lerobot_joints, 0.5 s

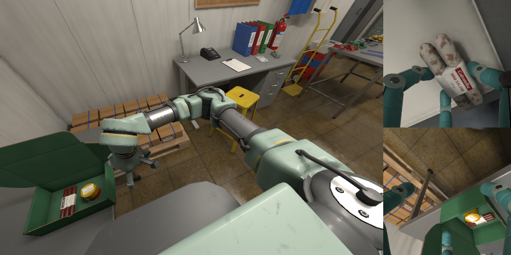R joints 77 9 -85 115 -148 111 138, 395 76 164, 17 17 -97, -36 93 10, 104, tips 0 -59 146, 52 31 147, -51 30 147. L joints 89 128 -125 72 -95 67 99, -70 742 41, 0 -1 -100, -100 5 0, 46, tips 0 39 147, 21 -16 146, -22 -16 146. Torso joints 414. Base. Camera 94 -28 648, 61 -28 -74, -42 -91 0
{"right_j1.pos": 77.3, "right_j2.pos": 8.6, "right_j3.pos": -85.2, "right_j4.pos": 115.3, "right_j5.pos": -148.2, "right_j6.pos": 110.5, "right_j7.pos": 137.9, "right_grip.pos": 73, "right_thumb_x.pos": 0.0, "right_thumb_y.pos": -59.4, "right_thumb_z.pos": 146.4, "right_index_x.pos": 52.1, "right_index_y.pos": 30.5, "right_index_z.pos": 146.5, "right_middle_x.pos": -51.4, "right_middle_y.pos": 30.2, "right_middle_z.pos": 146.8, "left_j1.pos": 88.9, "left_j2.pos": 127.8, "left_j3.pos": -124.6, "left_j4.pos": 71.9, "left_j5.pos": -94.7, "left_j6.pos": 66.7, "left_j7.pos": 98.8, "left_grip.pos": 32, "left_thumb_x.pos": 0.0, "left_thumb_y.pos": 39.4, "left_thumb_z.pos": 146.6, "left_index_x.pos": 21.3, "left_index_y.pos": -15.7, "left_index_z.pos": 145.5, "left_middle_x.pos": -21.9, "left_middle_y.pos": -15.7, "left_middle_z.pos": 145.7, "t1.pos": 414.4, "forward.pos": 0.0, "left.pos": 0.0, "turn_left.pos": 0.0}

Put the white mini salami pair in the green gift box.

{"right_j1.pos": 77.3, "right_j2.pos": 8.6, "right_j3.pos": -85.2, "right_j4.pos": 115.1, "right_j5.pos": -148.2, "right_j6.pos": 110.5, "right_j7.pos": 137.8, "right_grip.pos": 73, "right_thumb_x.pos": 0.0, "right_thumb_y.pos": -59.5, "right_thumb_z.pos": 146.3, "right_index_x.pos": 51.9, "right_index_y.pos": 30.2, "right_index_z.pos": 146.5, "right_middle_x.pos": -51.5, "right_middle_y.pos": 30.2, "right_middle_z.pos": 146.4, "left_j1.pos": 71.9, "left_j2.pos": 130.1, "left_j3.pos": -103.5, "left_j4.pos": 95.3, "left_j5.pos": -99.4, "left_j6.pos": 71.9, "left_j7.pos": 102.7, "left_grip.pos": 21, "left_thumb_x.pos": 0.0, "left_thumb_y.pos": 27.1, "left_thumb_z.pos": 143.9, "left_index_x.pos": 14.4, "left_index_y.pos": -8.5, "left_index_z.pos": 142.5, "left_middle_x.pos": -13.8, "left_middle_y.pos": -8.6, "left_middle_z.pos": 142.7, "t1.pos": 414.6, "forward.pos": 0.0, "left.pos": 0.0, "turn_left.pos": 0.0}
